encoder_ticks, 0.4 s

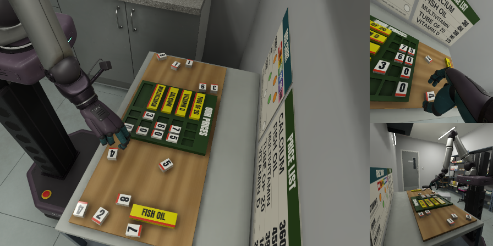R joints 29 35 0 136 -9 -27 3, 394 -156 70, 0 0 -100, 92 -39 -1, 47, tips 15 16 124, 24 78 125, 6 78 125, -10 40 63, -22 40 57. Torso joints 780. Base. Camera 642 -515 682, -8 61 -79, 97 22 7
2382,2444,2046,3593,1947,1736,2080,47,15,16,124,24,78,125,6,78,125,-10,40,63,-22,40,57,780,0,0,2048

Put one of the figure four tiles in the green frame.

2291,2488,1865,3486,2275,1836,2122,47,15,16,124,24,78,125,7,78,125,-10,40,66,-22,40,59,780,0,0,2048
